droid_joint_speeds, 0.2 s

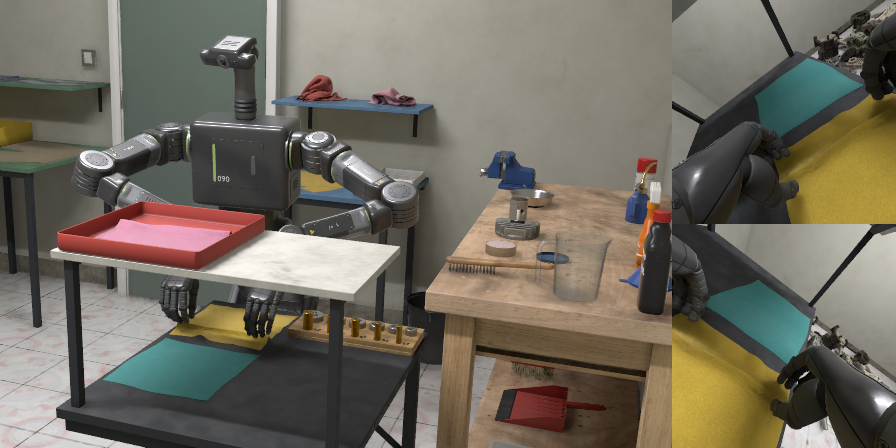R joints 89 17 -115 106 -145 73 -66, 462 3 35, 3 9 -100, 100 -7 3, 23, tips 15 28 124, 21 65 125, 4 66 125, -13 62 122, -28 64 110. L joints 69 55 -90 113 34 -53 69, 482 188 35, 1 -10 -100, -99 14 -2, 37, tips 14 -22 125, 21 -71 126, 4 -76 126, -12 -72 122, -27 -74 109. Torso joints 253. Base. Camera 2230 745 767, -95 -20 -25, -22 98 3

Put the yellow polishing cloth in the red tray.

[-0.02, 0.00, -0.01, 0.32, -0.08, 0.26, 0.21, 0.62, 0.000, -0.009, 0.000, 0.000, 0.011, 0.000, -0.002, 0.009, -0.001, 0.000, 0.018, 0.000, 0.005, 0.020, 0.000, -0.14, 0.19, 0.03, 0.40, -0.21, -0.15, 0.18, 0.63, 0.000, 0.000, 0.000, 0.000, 0.000, 0.000, -0.004, 0.008, -0.001, 0.000, 0.000, 0.000, 0.000, 0.000, 0.000, -0.001, 0.000, 0.000, 0.00]
